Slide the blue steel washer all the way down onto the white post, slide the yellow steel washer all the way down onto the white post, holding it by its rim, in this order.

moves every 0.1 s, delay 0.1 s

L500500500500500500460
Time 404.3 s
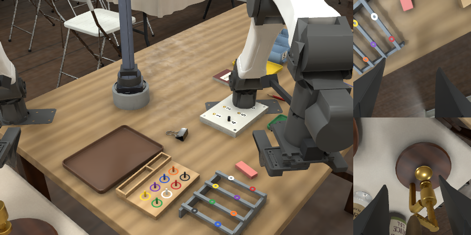C535 R415617381499600502600501504075 L546621384499600500600501505075

L496502496499495500460
L489504490498488500460
L480507484498482500478
L470510479498479500500
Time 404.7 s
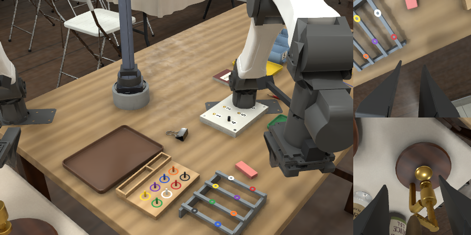C535 R415617381498600502600501504075 L543621382499600499599501516025

L463513475498478500500
L460515472498478500500
L459515471498478500500
L457515472497477500500
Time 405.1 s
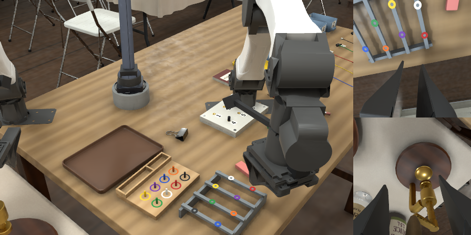C535 R415617381498600502600501504075 L530626374499600497591502541025

L458515474497477499500
L462517477498478500500
L470517482498478500500
L480516489498478500500
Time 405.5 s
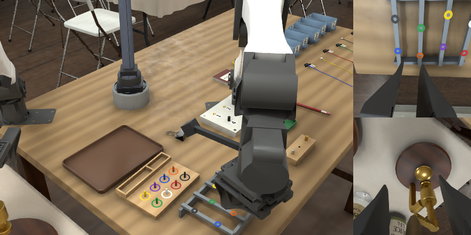C535 R415617381498600502600501504075 L517631367500600494577504564025

L489512494498482500500
hold
hold
hold
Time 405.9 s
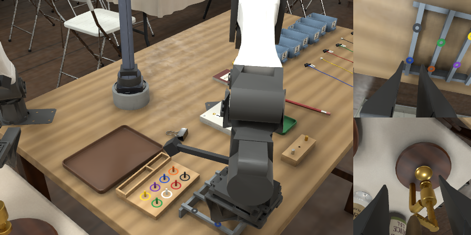C535 R415617381498600502600501504075 L514634365500600494566505575025

L500500499
L500502496498499499500
L500505494497499499500
L500508495497499499500
L499511498
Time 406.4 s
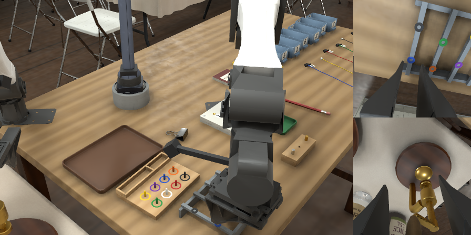C535 R415617381498600502600501504075 L514635364501600491566506575025

L499510500
L499508500499500500500
hold
hold
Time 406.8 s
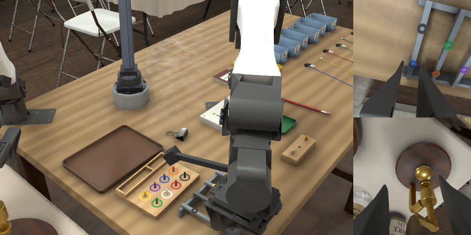C535 R415617381498600502600501504075 L514638364501600491566506575025

hold
L500499500499500500484
hold
L499498500
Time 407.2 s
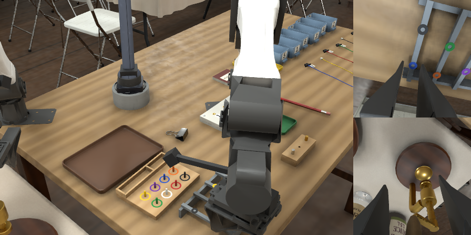C535 R415617381498600502600501504075 L514638364501600491566506575012

hold
hold
L499498500499500500497
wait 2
L496485501
L492474505
L485472516500500499500
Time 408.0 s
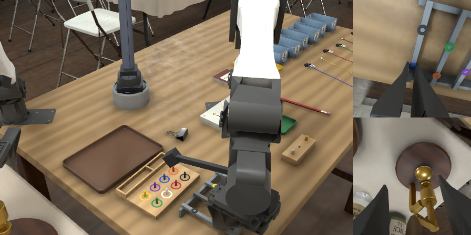C535 R415617381499600502600501504075 L514637365501600492566506575011

L477477526500500499500
L469484532
L463491536
L462496536
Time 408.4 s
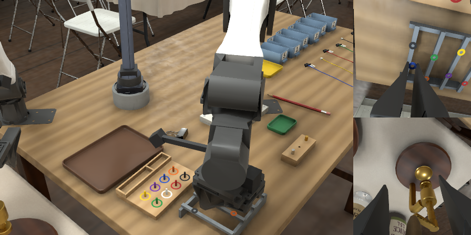C535 R415617381498600502600501504075 L505631373501600493566504575011

L464502534500499499500
L473512528501499499500
L481520521503500498500
L490516512
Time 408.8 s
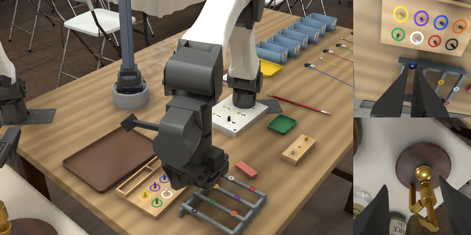C535 R415617381499600502600501504075 L494634384502600495566502575011

hold
hold
hold
L498506503501499501500
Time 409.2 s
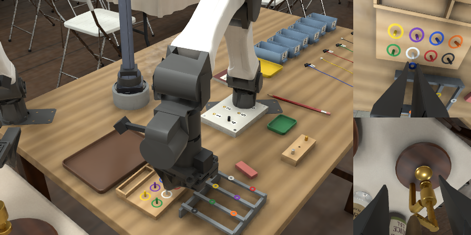C535 R415617381499600502600501504075 L492636386502600496566501575011

L495507504502499503500
L495507504
L496505502
hold
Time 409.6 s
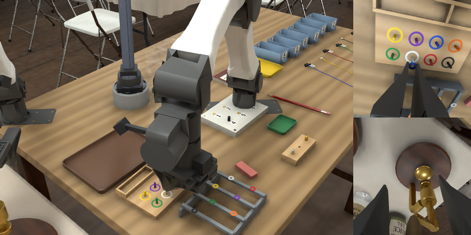C535 R415617381499600502600501504075 L490637386500600497566502575011

L498504502501500501500
L498504502
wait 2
L500509502502500500500
L500514503503500499500
